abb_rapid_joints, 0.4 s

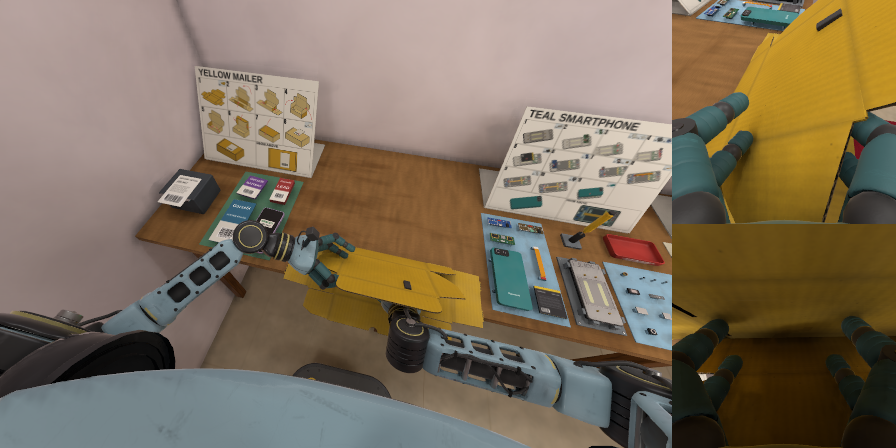R joints 31 39 -91 121 -21 -84 5, 393 -87 26, 77 -2 -64, 3 100 1, 88, tips 17 -52 131, 19 53 131, -19 46 132, -19 -46 132. L joints -4 38 -23 115 89 -57 26, 375 51 104, 11 -90 -42, -99 -14 5, 55, tips 19 36 131, 19 -35 131, -19 -36 132, -19 35 131. Torso joints 743. Base. Head 12 55. Camera 129 24 629, 56 11 -82, 21 -98 0
T_ROB_R: MoveAbsJ [30.6,38.9,-91.0,121.1,-20.6,-83.8,5.4], vmax, fine, tool0;
T_ROB_R: g_MoveTo 88.5;
T_ROB_R: Set_thumb [17.0,-51.5,131.4];
T_ROB_R: Set_index [18.6,53.1,131.3];
T_ROB_R: Set_middle [-18.6,45.7,132.3];
T_ROB_R: Set_ring [-18.6,-45.7,132.4];
T_ROB_L: MoveAbsJ [-4.1,37.5,-22.7,115.2,89.0,-56.6,25.6], vmax, fine, tool0;
T_ROB_L: g_MoveTo 55.0;
T_ROB_L: Set_thumb [18.5,35.9,131.0];
T_ROB_L: Set_index [18.6,-35.3,130.9];
T_ROB_L: Set_middle [-18.6,-35.5,131.5];
T_ROB_L: Set_ring [-18.6,35.5,130.9];
Set_torso [742.7];
Set_base [0.0,0.0,0.0];
Set_head [12.0,55.0];

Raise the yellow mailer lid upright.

T_ROB_R: MoveAbsJ [30.5,38.9,-91.2,120.3,-20.7,-83.1,5.5], vmax, fine, tool0;
T_ROB_R: g_MoveTo 86.5;
T_ROB_R: Set_thumb [18.6,-51.0,131.3];
T_ROB_R: Set_index [18.6,50.7,131.5];
T_ROB_R: Set_middle [-18.6,50.7,131.4];
T_ROB_R: Set_ring [-18.6,-50.1,131.3];
T_ROB_L: MoveAbsJ [-1.1,36.9,-23.1,114.0,89.1,-58.1,31.1], vmax, fine, tool0;
T_ROB_L: g_MoveTo 53.7;
T_ROB_L: Set_thumb [18.6,35.6,130.9];
T_ROB_L: Set_index [18.6,-35.9,130.8];
T_ROB_L: Set_middle [-18.6,-31.5,131.3];
T_ROB_L: Set_ring [-18.6,35.8,130.9];
Set_base [0.1,0.2,0.0];
